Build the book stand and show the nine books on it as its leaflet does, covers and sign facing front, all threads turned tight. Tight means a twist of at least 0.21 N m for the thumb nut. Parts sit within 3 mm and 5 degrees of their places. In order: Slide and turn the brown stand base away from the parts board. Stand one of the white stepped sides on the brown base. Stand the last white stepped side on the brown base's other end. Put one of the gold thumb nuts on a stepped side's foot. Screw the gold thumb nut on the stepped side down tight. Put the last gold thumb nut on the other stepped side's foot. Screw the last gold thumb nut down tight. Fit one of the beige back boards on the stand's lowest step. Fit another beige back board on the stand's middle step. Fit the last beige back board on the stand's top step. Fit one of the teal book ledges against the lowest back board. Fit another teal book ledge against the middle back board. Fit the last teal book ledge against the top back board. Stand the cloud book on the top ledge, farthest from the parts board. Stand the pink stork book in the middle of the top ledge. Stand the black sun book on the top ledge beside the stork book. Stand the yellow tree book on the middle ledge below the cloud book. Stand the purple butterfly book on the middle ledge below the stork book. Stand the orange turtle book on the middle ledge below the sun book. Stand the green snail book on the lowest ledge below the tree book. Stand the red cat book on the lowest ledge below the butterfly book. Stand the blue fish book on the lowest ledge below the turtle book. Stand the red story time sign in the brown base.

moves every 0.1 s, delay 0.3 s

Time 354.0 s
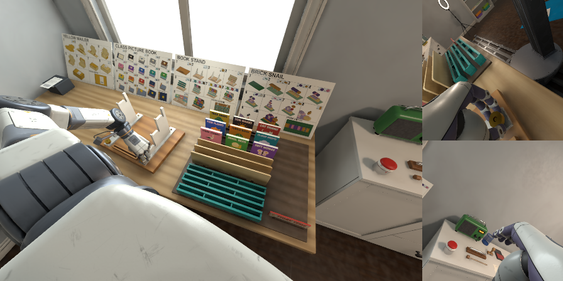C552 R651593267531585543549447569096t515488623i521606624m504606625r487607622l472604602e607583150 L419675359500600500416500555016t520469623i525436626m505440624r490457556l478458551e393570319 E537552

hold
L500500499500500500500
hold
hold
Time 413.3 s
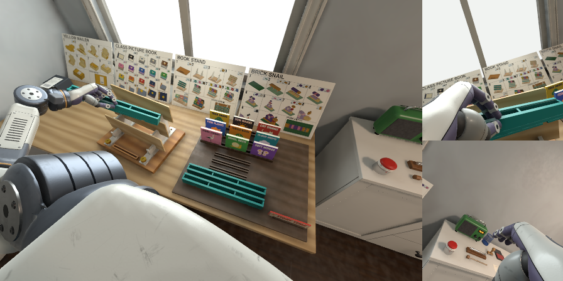C552 R651593267531585543549447569096t515488623i521606624m504606625r487607622l472604602e607583150 L401614382552583520474538411001t515460624i523446624m507441625r490457556l478458551e387593274 E537552

L499557499e515520508
L500556499
L500551500t499487495i498505498
L500540500t503487495m499506498
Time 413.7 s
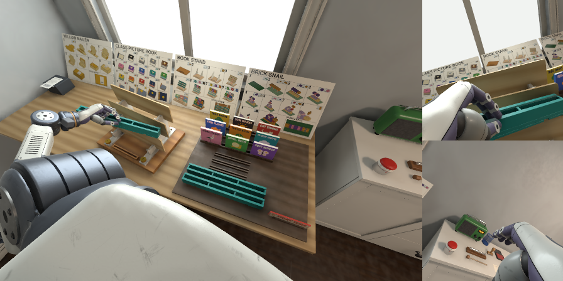C552 R651593267531585543549447569096t515488623i521606624m504606625r487607622l472604602e607583150 L398637381552583520474537411001t515460624i524446624m507442626r490457556l478458551e392601275 E537552

L501534499t502489495m499506497
L502532500497501502500t500495498i499507497m499505498
L499503506498500500500t499502501i499505498m500504500r500500501l501501501
Lt498507504i499504499m500503501r500501502l501501502
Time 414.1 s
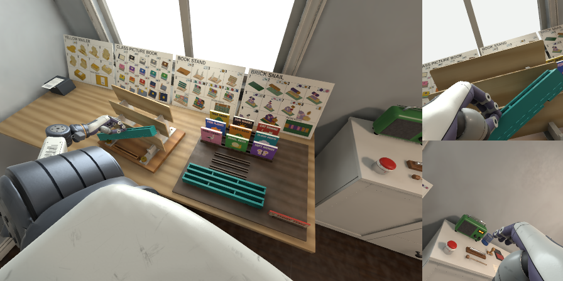C552 R651593268531585544549447569096t515488623i521606624m504606625r487607622l472604602e607583152 L396650383552582523475540412000t517449620i524444625m506446623r490457556l478458551e397608282 E537552

L501503506r500501504l501501503
L502501500500500500500t500502501l501501503
Lt500499500i499504499m500501500
Lt500498499i499505498m500502499
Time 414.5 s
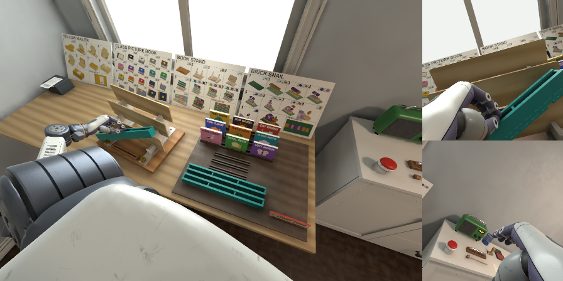C552 R651593267531585543549447569096t515488623i521606624m504606625r487607622l472604602e607583149 L397650381553582522475539412000t516452621i524444625m506447624r490458557l478459552e398607279 E537552

L499500501t500497499m500503499
L499502502t500496498i499505498m500504498r500500499l500500499
Lt500495498i499506498
Lt501494498m500504498
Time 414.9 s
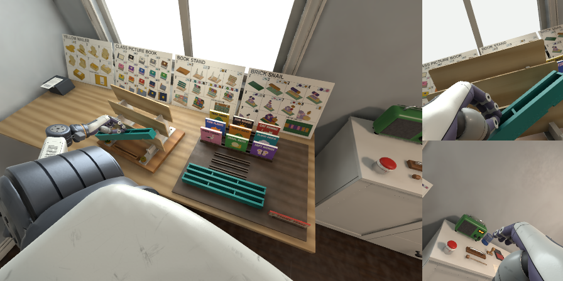C552 R651592267531585543549447569096t515488623i521606624m504606625r487607622l472604602e607583150 L397650382552582522475540412000t516452621i524445625m506447624r490458560l479460555e398608280 E537552

Lt501493497i498507498r500499499l500499499
Lt501492496i498507497m500505497r500499498l500499499
Lt500499500i499504499m500502500r500499497l500499498
L498498501t499505502i500501500m499498501l500499498
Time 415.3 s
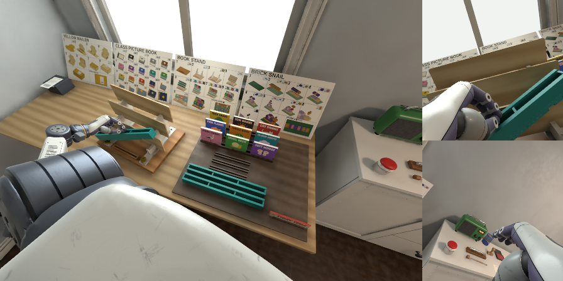C552 R651592267531585543549447569096t515488623i521606624m504606625r487607622l472604602e607583150 L397650382553582522475540412000t516451621i524445625m506448624r490458559l478460554e398608280 E537552

L497493501i500501500r500501500l501500500
L496491500499499500500t499505501i500500499r500501502
L496494500499497499500t499509501i500497500m500495501r500502503
L496499499498496498500t500513501i500493500m501492500r500501506l500501503
